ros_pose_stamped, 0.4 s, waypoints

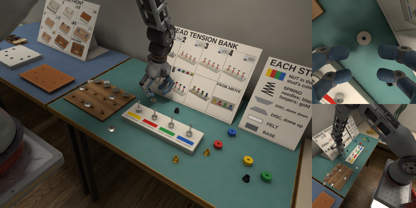R 752 -55 54, -1 1 -100, 86 -52 -1, 35, tips 18 -25 131, 18 26 131, -18 26 131, -18 -26 131. Base. Camera 120 -429 575, 68 40 -62, 55 -84 6
pose: {position: {x: 0.7520, y: -0.0546, z: 0.0539}, orientation: {x: -0.871, y: -0.491, z: 0.004, w: 0.005}}
gripper: {position: 0.0348}
thumb: {thumb_x: 0.0184, thumb_y: -0.0252, thumb_z: 0.1309}
index: {index_x: 0.0184, index_y: 0.0256, index_z: 0.1309}
middle: {middle_x: -0.0184, middle_y: 0.0255, middle_z: 0.1307}
ring: {ring_x: -0.0184, ring_y: -0.0256, ring_z: 0.1308}
base: {forward: 0.0000, left: 0.0000, turn_left: 0.000}

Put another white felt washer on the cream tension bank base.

pose: {position: {x: 0.7498, y: -0.0538, z: 0.0035}, orientation: {x: -0.904, y: -0.427, z: 0.004, w: 0.006}}
gripper: {position: 0.0356}
thumb: {thumb_x: 0.0184, thumb_y: -0.0254, thumb_z: 0.1317}
index: {index_x: 0.0184, index_y: 0.0250, index_z: 0.1306}
middle: {middle_x: -0.0184, middle_y: 0.0254, middle_z: 0.1305}
ring: {ring_x: -0.0184, ring_y: -0.0253, ring_z: 0.1305}
